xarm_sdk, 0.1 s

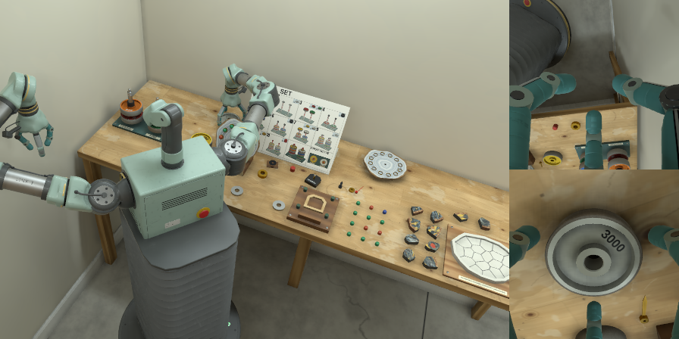R 555 -493 34, 0 0 -100, -98 18 0, 113, tips 0 -65 146, 56 32 147, -56 32 147. L 356 332 311, 0 0 -100, 50 87 0, 42, tips 0 29 146, 25 -15 147, -25 -15 147. Base. Camera -946 373 1409, 59 -41 -70, -49 -87 10
right.set_servo_cartesian([555.1, -492.9, 34.1, 180.0, -0.2, -100.1])
right.set_gripper_position(679)
right.move_thumb(0.0, -64.7, 146.4)
right.move_index(56.0, 32.5, 146.5)
right.move_middle(-56.1, 32.4, 146.7)
left.set_servo_cartesian([355.8, 332.1, 311.3, -179.9, -0.2, 150.2])
left.set_gripper_position(250)
left.move_thumb(0.0, 29.0, 146.2)
left.move_index(25.0, -14.6, 147.0)
left.move_middle(-24.8, -14.7, 146.9)
base.move(0.0, 0.0, 0.0)

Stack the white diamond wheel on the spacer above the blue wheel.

right.set_servo_cartesian([555.2, -492.8, 24.5, 180.0, -0.2, -100.1])
right.set_gripper_position(681)
right.move_thumb(0.0, -64.9, 146.3)
right.move_index(56.3, 32.7, 146.5)
right.move_middle(-55.8, 32.9, 146.6)
left.set_servo_cartesian([356.1, 332.2, 311.2, -179.9, -0.2, 150.2])
left.set_gripper_position(246)
left.move_index(24.8, -14.6, 147.1)
left.move_middle(-24.7, -14.7, 147.0)
base.move(-0.1, 0.0, 0.0)
